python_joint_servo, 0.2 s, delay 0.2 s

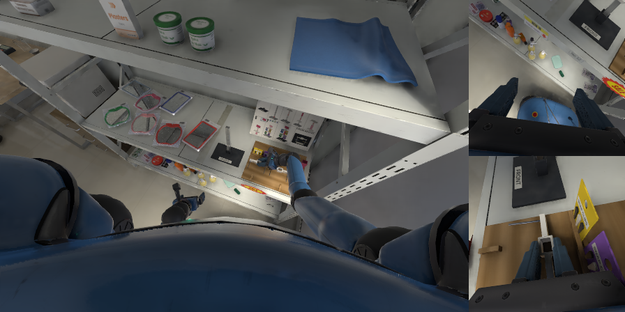R joints 6 21 43 50 -66 77, 555 -110 812, 19 68 -71, 97 -26 0, 24. L joints 4 -49 135 0 -54 -171, 263 228 948, 53 4 -85, 20 -98 8, 94. Torso joints 801. Base. Camera 95 7 1709, 48 5 -88, 11 -99 0
right.servo_j([0.108, 0.368, 0.759, 0.872, -1.155, 1.344])
right.gripper.move(0.024)
left.servo_j([0.064, -0.851, 2.350, -0.005, -0.943, -2.984])
left.gripper.move(0.094)
torso.move(0.801)
base.move(0.000, 0.000, 0.000)

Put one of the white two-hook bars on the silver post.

right.servo_j([0.103, 0.311, 0.929, 0.837, -1.226, 1.440])
right.gripper.move(0.000)
left.servo_j([0.067, -0.853, 2.350, -0.003, -0.941, -2.987])
